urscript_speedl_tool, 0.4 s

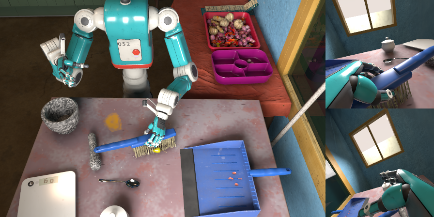R -251 572 630, 94 11 -32, -30 -12 -95, 63, tips 10 -8 81, 14 69 82, 3 70 83, -8 70 80, -19 69 68. L -63 805 548, -63 72 -29, -25 17 95, 31, tips 10 -7 82, 14 -48 83, 3 -48 83, -8 -44 80, -18 -57 72. Camera 860, 0 76 65, 100 1 0

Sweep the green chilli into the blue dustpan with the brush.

speedl(in_tool([0.000, 0.000, -0.001, 0.00, 0.00, 0.00]), a=5) # right
rq_move(0) # right
set_thumb([0.000, 0.000, 0.000]) # right
set_index([0.000, 0.000, 0.000]) # right
set_middle([0.000, 0.000, 0.000]) # right
set_ring([0.000, 0.000, 0.000]) # right
set_little([0.000, 0.000, 0.000]) # right
speedl(in_tool([-0.001, -0.049, 0.008, 0.48, -0.10, -0.52]), a=5) # left
rq_move(189) # left
set_thumb([0.000, 0.000, 0.000]) # left
set_index([0.000, 0.000, 0.000]) # left
set_middle([0.000, 0.000, 0.000]) # left
set_ring([0.000, 0.000, 0.000]) # left
set_little([0.000, 0.000, 0.000]) # left
